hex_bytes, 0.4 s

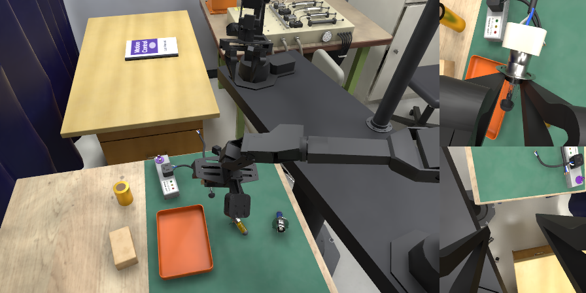R 65 489 768, -10 95 -31, -93 -20 -31, 56. L -24 595 456, -40 89 24, 91 35 23, 18. Camera 716, 0 71 70, 100 0 0

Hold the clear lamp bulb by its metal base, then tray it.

7FC7FD7FE80080080027549459C91B7BF78A956E0F
